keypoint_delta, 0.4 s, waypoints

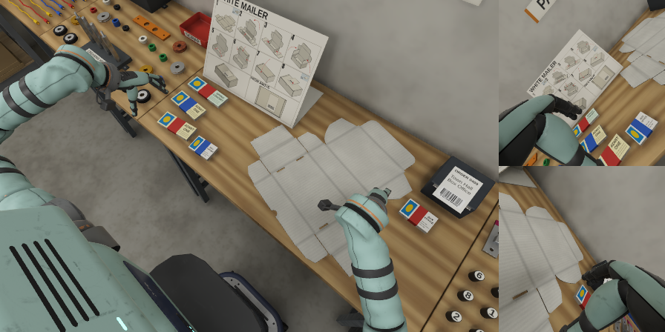R 231 700 236, 10 99 -5, 67 -3 74, 81, tips 13 -10 103, 18 89 104, 3 90 105. L -306 573 505, 0 100 0, -69 0 -73, 81, tips 13 10 103, 18 -89 104, 3 -89 105. Base. Camera 1678, -7 88 47, 100 8 0

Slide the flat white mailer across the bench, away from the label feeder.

R545498457430482517465516472t500500500i500500500m500500500 L500500500 B500500500
